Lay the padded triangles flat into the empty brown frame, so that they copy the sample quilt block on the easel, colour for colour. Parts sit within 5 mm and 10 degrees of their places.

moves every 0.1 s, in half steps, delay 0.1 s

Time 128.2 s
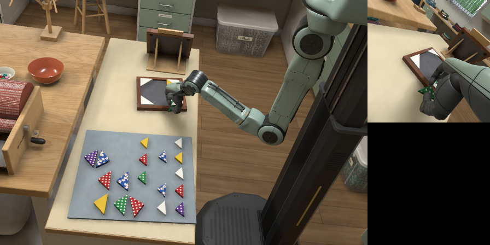C543 R520776574500600499467501594013t523533629i523578630m508553580r487550572e607740513

R509506610502540500500
R507510596502536500500
R504514572504528500500
R503516544504518500500
R500512520
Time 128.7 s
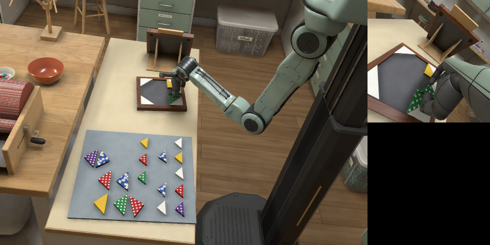C543 R522779599500600499499501600013t523533629i523578630m508553580r487550572e596738522

R499508506502502500500
hold
hold
R500500500
hold
hold
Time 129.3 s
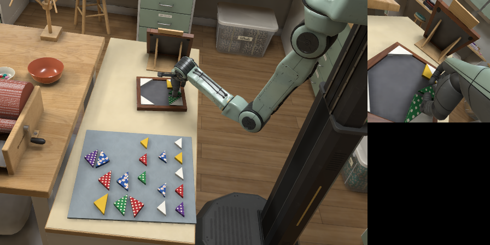C543 R522781601500600500501500600013t523533629i523578630m508553580r487550572e596738522

R500504500
R498508502500498500500
R498510500
R500510500
R500510500
R500508500
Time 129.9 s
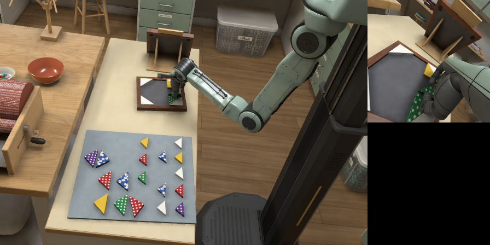C543 R521783601500600500500500600013t523533629i523578630m508553580r487550572e596738522

R502504500
R504502500
R504500500
R504500498
hold
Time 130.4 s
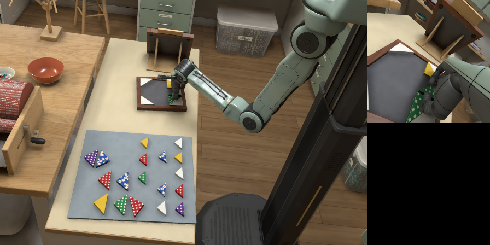C543 R522784601500600500500500600013t523533629i523578630m508553580r487550572e597738522

R500500500
hold
hold
Rt499501499i500498500
Rt500501500i500499500
Rt500499500i500501500
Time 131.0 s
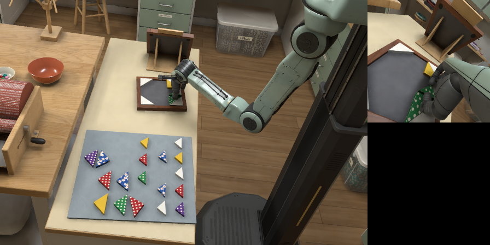C543 R522784601500600500500500600013t522534629i523578631m508553580r487550572e597738522

hold
Rt500498500i500502500
Rt500497500i499504500m500499504r500499503
Rm500499506r500499506
Rm500500507r500499506
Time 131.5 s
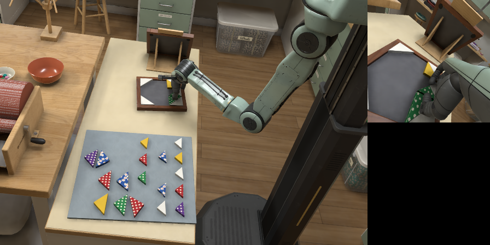C543 R522784601500600500500500600017t522530629i523582631m508552584r487549575e597738522

Rm500500505r500500504
Rm500500503r500500502
Rm500500502r500500502
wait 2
R500496500
R500490498
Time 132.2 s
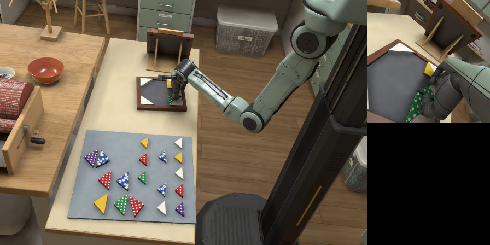C543 R522784601500600500500500600018t522530629i523582631m508552589r487548580e597738522

R492478487500494500500
R483470472500488500500t500499500i500502500
R468472445500478500500t500495500i500505500
R453478423500466498500t499494500i499506499
R443486406500460498500t500496500
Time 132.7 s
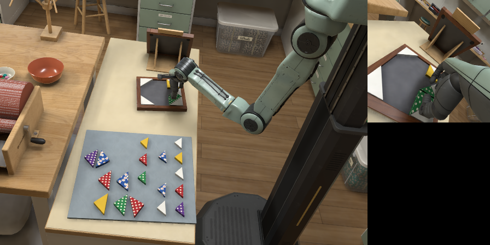C543 R517777592500600500487500599023t522527629i523586631m508552589r487548580e598739519

R438494398498458500500
R438500396498456500500
R436500397498456502500
R436500399498456502500
R436500397498456500500
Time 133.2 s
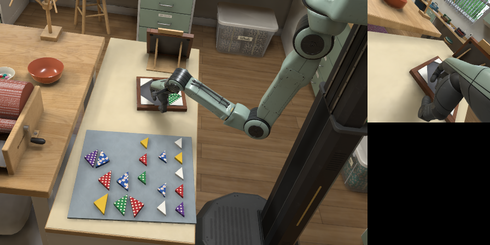C543 R500776564500600501448499586027t522524629i522589630m508552589r487548580e599739514

R436500397498456500500
R436500397498456500500
R436500397496454502500
R436500397496454502500
R436500397498456502500
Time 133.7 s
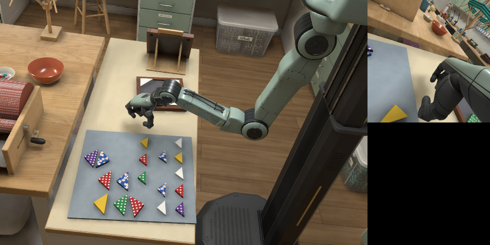C543 R482776535501600501417500556027t522524629i522589630m508552589r487548580e592738511

R436500397498456500500
R434502397498456500500
R436506397498456502500
R440512402496460502500
R446518414496464500500
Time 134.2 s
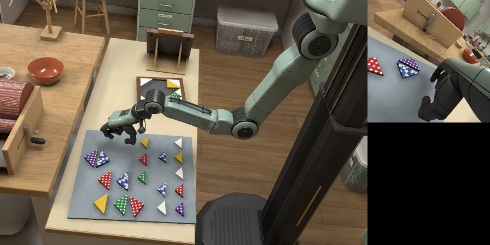C543 R465777506501600501402500518027t522524629i522589630m508552589r487548580e579734507

R461522438498472500500
R476522465498484502500
R490516485
R498508496498498502500
hold
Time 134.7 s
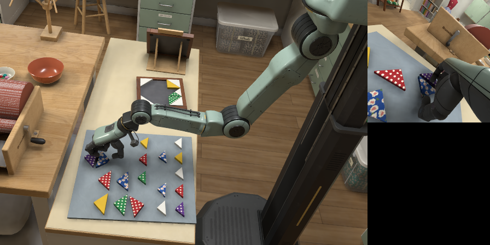C543 R458782494500600501400500500027t522524629i522589630m508552589r487548580e573732505

hold
hold
R494508501
R490514501
R492516501
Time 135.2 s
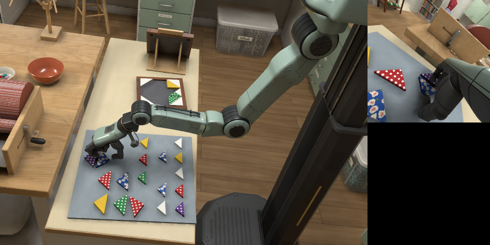C543 R457784494500600500400500500027t522524629i522589630m508552589r487548580e572731506

R498516500
hold
Ri500500501
R504504500
R506504499
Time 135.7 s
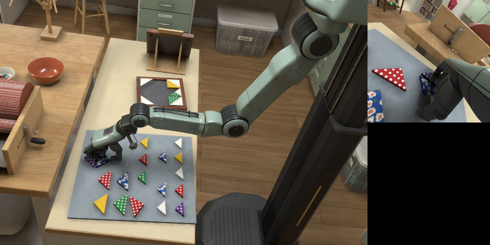C543 R456786494500600500400500500027t522524629i522588630m508552589r487548580e572731506

R508506499
R510508501
hold
R502508500i500501501
Rt500502500i500499501
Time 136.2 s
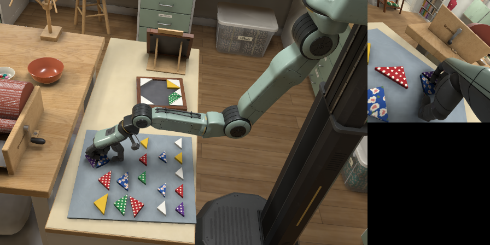C543 R458787494499600500400499500027t522524629i522588630m508552589r487548580e574732506

Rt500505500i500496501
Rt500505500i501495500
Rt500504500i501495500
Rt500498500i500499500
Rt500501499i500498499m500500499r500500498
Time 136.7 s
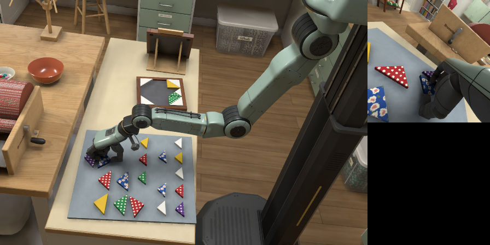C543 R458787494500600500400500500022t522527629i523584630m508552589r487548579e574732506

Ri500497499m500500496r500500496
Rt500503499
Rm500500496r500500496
Rm500500496r500500497
Rm500500496r500501497
Rm500500497r500501498
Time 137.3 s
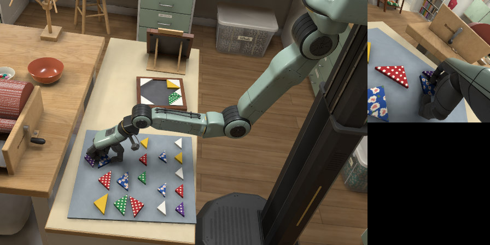C543 R458787494500600500400500500022t522528629i523584630m508552582r487549573e574732506

R500496500
R500488500m500501499r500501498
R500472500
R502458504
R506456517500502500500
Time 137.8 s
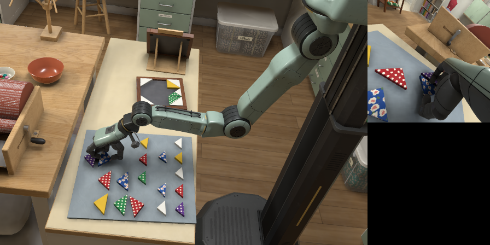C543 R458781495500600500400500500022t522528629i522584631m508553580r487550571e574732506

R510464535500504500500
R517480562500508498500
R526494588500512498500
R530500605500516500500
R533500615500516500500
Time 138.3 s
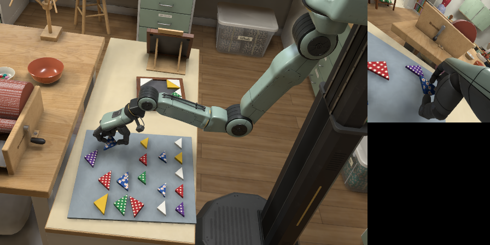C543 R464776514500600500400500509022t522528629i522584631m508553580r487550571e579734511

R536500619500516500500
R536500619502518500500
R536500619502518498500
R536500619502516498500
R536500617502516500500
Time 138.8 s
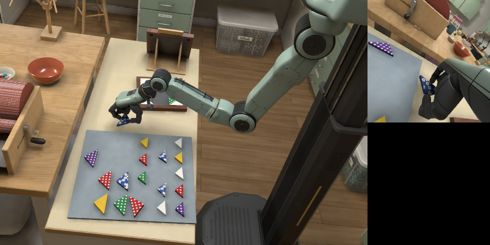C543 R474776547500600499403500525022t522528629i522584631m508553580r487550571e584735519

R536500617502518500500
R536500619502518500500
R534500619502516500500
R534500619502518500500
R534500619500518500500
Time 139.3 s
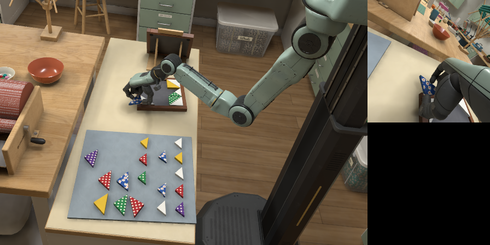C543 R484776580500600500409500541022t522528629i522584631m508553580r487550571e585734528

R536500619500516500500
R535502615502516500500
R530508601502516498500
R526512584502512498500
R517514556502508500500
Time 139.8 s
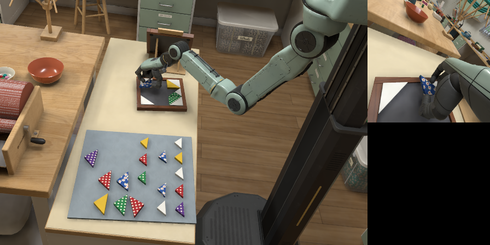C543 R492778610500600499415501553022t522528629i522584631m508553580r487550571e582730540

R509516529
R503510512504502500500
R500504502502502500500
hold
hold
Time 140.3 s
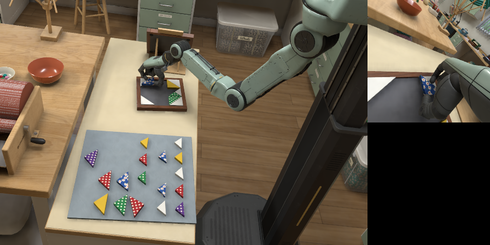C543 R493780614500600500417500555022t522528629i522584631m508553580r487550571e582730541

hold
R500504500502504500500
R500508500502506500500
R500512498500504500500
R500510500
R500510500
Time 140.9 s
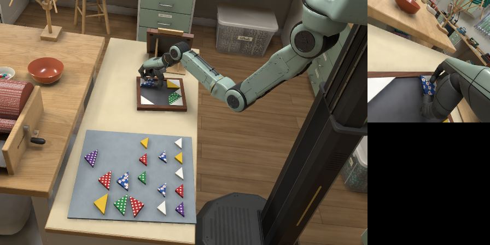C543 R493782614500600500418500558022t522528629i522584631m508553580r487550571e582730541

R500510500
R500506500
R498502502
R496500502
hold
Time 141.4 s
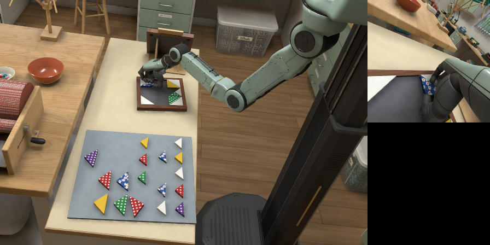C543 R493784614500600500418500558022t522528629i522584631m508553580r487550571e582730541

hold
R500500500
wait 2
Rt500501500i500498500
Rt500501500i500499500
Rt500499500i500501500
hold
Rt500498500i500502500
Rt500498500i500502500
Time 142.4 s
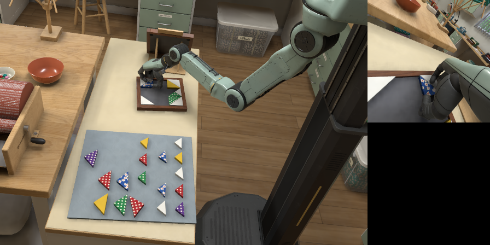C543 R493784615500600500418500558024t522526629i522585630m508553580r487550571e582730541

Rt500497500i499505500
hold
Ri499504500
hold
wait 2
R500496500
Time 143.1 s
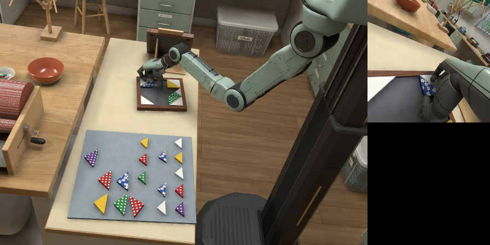C543 R493784614500600500418500558029t522524629i522590630m508553580r487550571e582730541

R502490498
R504480485i500499500m500499503r500499503
R510472469502502498500i500498500m500499506r500499506
R521470439506506495500m500500507r500499506
R532476410509506493500m500500505r500499505
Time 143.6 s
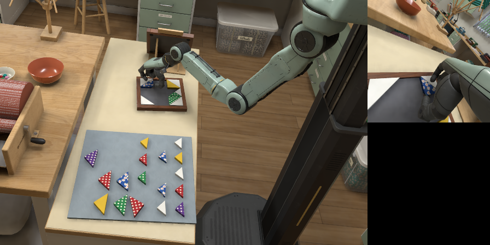C543 R496778607502600502420500559028t522524629i522589630m508552586r487549576e586733535

R540486391511508493500m500500503
R543496382509508491500r500500502
R543500380509508489500m500500501
R541502383509508489500
R543502380509508489500
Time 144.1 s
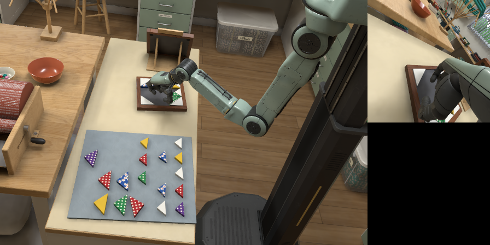C543 R508776576509599512424499565028t522524629i522589630m508552589r487549579e603740515

R543502380509510489500
R539502389507508489500
R538502395507508489500
R536504397507508489500
R535506399505506491500
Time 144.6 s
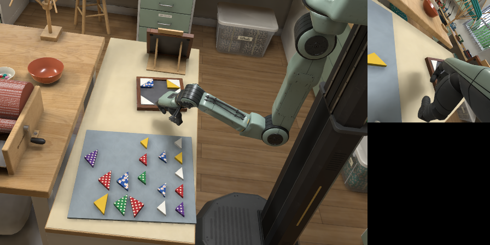C543 R519776546519596520430499571028t522524629i522589630m508552589r487549579e616741509

R535510401505508489500
R535516401507508489500
R530522410505506489500
R521524437501504492500
R512522464499504494500
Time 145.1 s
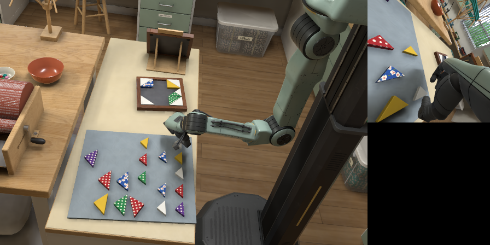C543 R528780522527593525434499575028t522524629i522589630m508552589r487549579e618741510

R506514485
R502506496
hold
hold
R494510503500498500500
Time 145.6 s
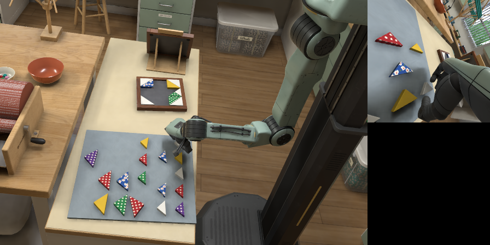C543 R529782520529593524435500576028t522524629i522589630m508552589r487549579e617741509

R491520507
R494522505
R498516500
R500508500
hold
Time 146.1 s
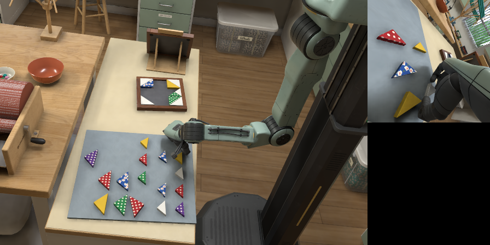C543 R528786521528593525434500575028t522524629i522589630m508552589r487549579e617741509

hold
Rt500502500i500498500
Rt500505500i501495500
Rt500505500
Rt500504500i501495500
Rt500498500i500499500
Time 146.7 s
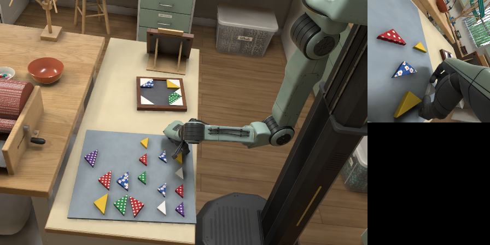C543 R528787521528593525434500575022t522528629i523585631m508552589r487549579e617741509

Rt500501499i500498499m500500499r500500499
Ri500498499m500500496r500500496
Rt500503499i500497499
Rm500500496r500500496
Rm500500496r500500497
Rm500500496r500501497
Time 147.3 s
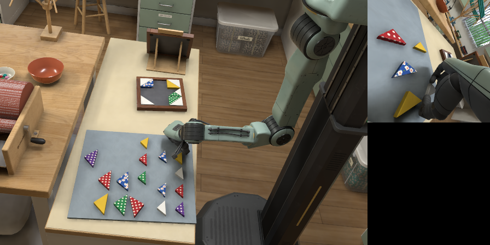C543 R528787521528593525434500575022t522527629i522584630m508552585r487549575e617741509

Rm500500497
R500494500
R500486500
R500472500
R500462504500498500500
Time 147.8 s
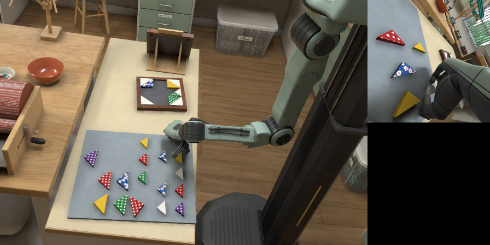C543 R528784521528593525434500575022t522527629i522584630m508552581r487550572e617741509

R496462517500492500500
R494468531500484500500i501496499m500501499r500500499
R490480555500472500500
R487492578500464500500
R485498582500462500500
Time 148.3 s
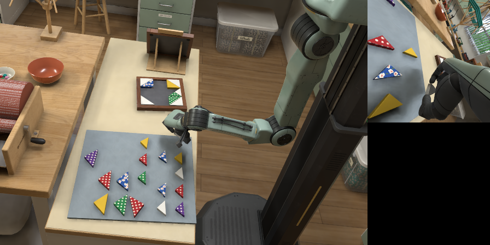C543 R526776531524593528423501563022t522527629i523584631m508553580r487550571e622740509

R487500578502462502500
R487500576502462504500
R488500574502464502500
R488500574500466502500
R486500574500464502500
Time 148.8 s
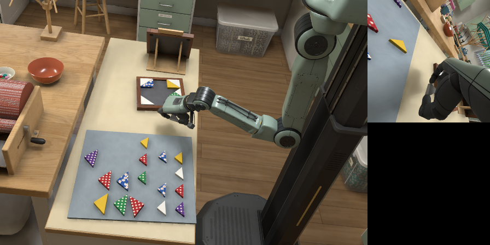C543 R521776553513593535405501533022t522527629i523584631m508553580r487550571e625740506

R487500576502464502500
R487502576502466502500
R487500578500464502500
R487500580500462500500
R485500582502462500500
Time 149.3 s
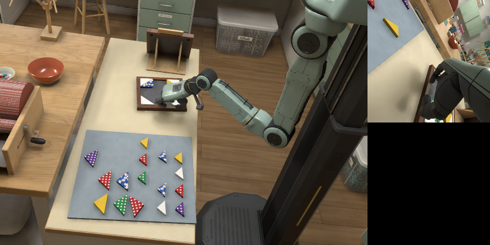C543 R517776574499593537400500498022t522527629i523584631m508553580r487550571e613741510

R484498588502460500500
R485498594500458500500
R483500599500454500500
R485500592500456500500
R486500584500462500500
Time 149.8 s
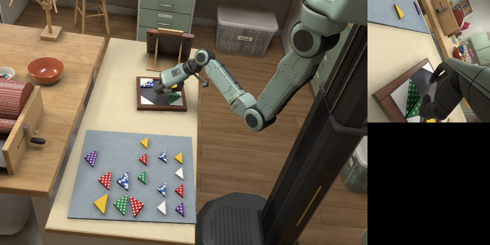C543 R512776600484593534409500458022t522527629i523584631m508553580r487550571e597736533

R487502578500464500500
R488504572500468500500
R487506564500472500500
R490510555502474500500
R494512539502482500500
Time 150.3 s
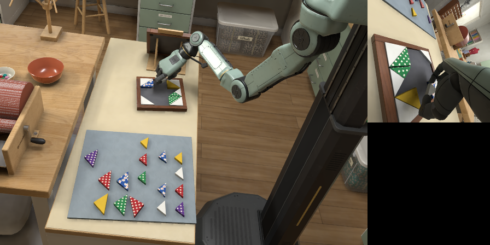C543 R507778619474593527427499431022t522527629i523584631m508553580r487550571e586723557

R497510523500490500500
R499506510
hold
hold
R500504498
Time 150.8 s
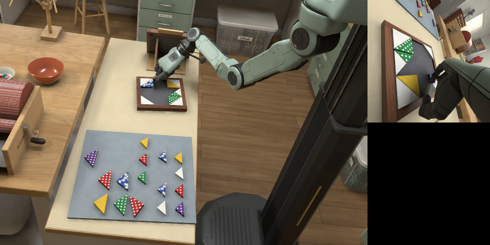C543 R507780624472593525432500426022t522527629i523584631m508553580r487550571e584720562

R500510496
R500510496
R500508498
R500508500
R500506502
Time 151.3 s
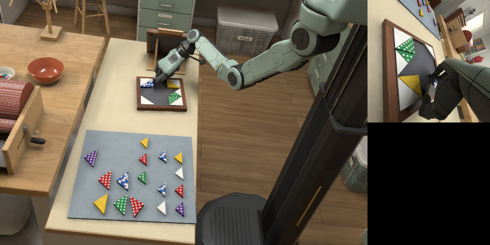C543 R507782623472593525432500426022t522527629i523584631m508553580r487550571e584720561

hold
R500500502
R502500502
hold
hold
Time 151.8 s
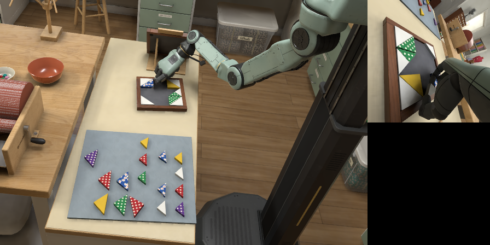C543 R507783624472593525432500426022t522527629i523584631m508553580r487550571e584720562

hold
Rt500501500i500498500
Rt501500500i500499500
Rt500499500i500501500
hold
Rt499497500i499504500m500499503r500499502
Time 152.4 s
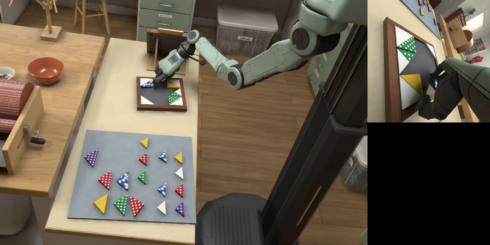C543 R507783624472593525432500426023t522527629i523585631m508553580r487550571e584720562

Ri499504500m500499506r500499505
Rt500498500m500500507r500499506
Rt500499500m500500506r500500505
Rr500500503
Rr500500502
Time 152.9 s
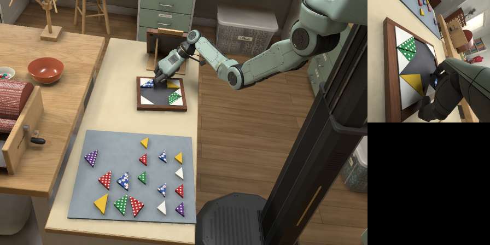C543 R507783624472593525432500426028t522524629i522589631m508552589r487549579e584720562

Rm500500501
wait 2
R500496500
R500490498
R496482486500502498500
R490476467498506498500
R478474434496512496500
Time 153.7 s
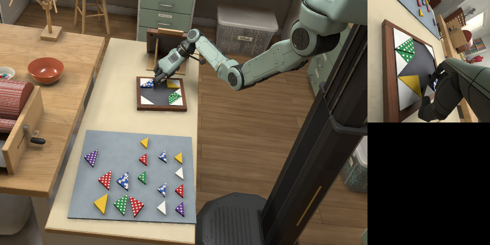C543 R506780622473593525431500427028t522524629i522589631m508552589r487549579e584722558

R469478405495516494500
R465488387495518494500
R462496380493518495500
R460500378491520495500
R460500378492520497500
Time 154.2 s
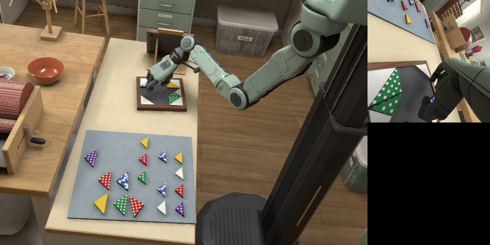C543 R498776593482595524420501440028t522524629i522589631m508552589r487549579e587733537

R462500378494520497500
R461500376492520497500
R462500378492520497500
R464500379492520497500
R462500380490518497500
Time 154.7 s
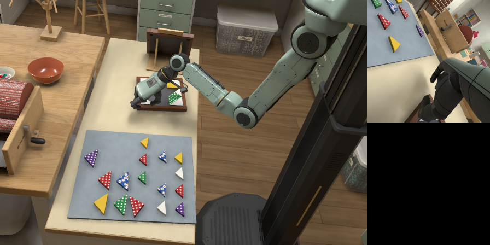C543 R488776559491597521410501457028t522524629i522589631m508552589r487549579e591737522

R462500380490518499500
R462498380492520499500
R464500377492520499500
R462500378490520499500
R462500378490520499500
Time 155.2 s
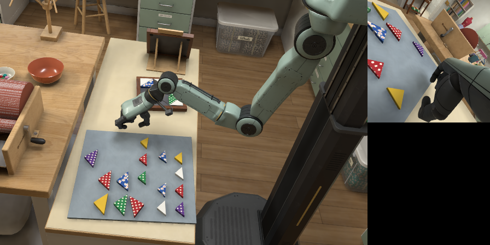C543 R477776525497599514403501475028t522524629i522589631m508552589r487549579e589737513

R462500380490520499500
R464500379490520501500
R464502379490520501500
R464504381490518501500
R465512387490518501500
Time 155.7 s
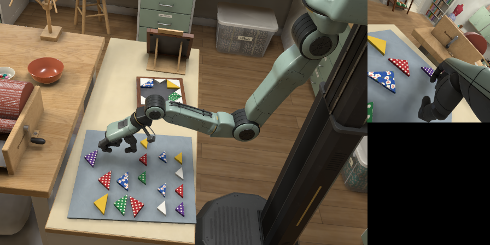C543 R467777491500600506400500495028t522524629i522589631m508552589r487549579e580734503

R468520399492518501500
R479522426494512501500
R489520457496506500500
R494514483
R498508498498500502500
